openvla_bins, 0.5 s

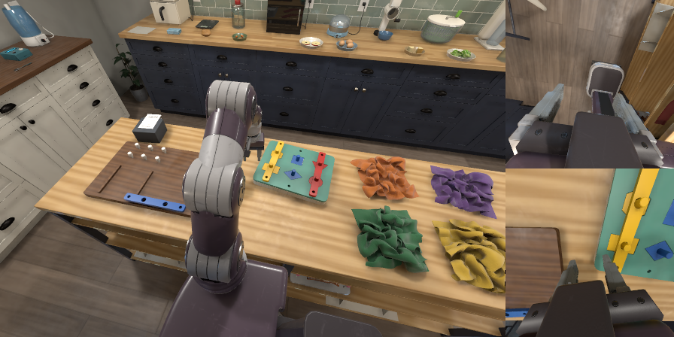R -4 -48 854, 1 56 83, 100 0 -1, 48. L -416 529 301, 0 63 78, 21 -76 61, 94. Base. Head -78 51. Camera 752, 0 -62 -78

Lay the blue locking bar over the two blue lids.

48 154 105 130 82 72 131 128 128 128 128 128 128 255 128 128 128 128 128
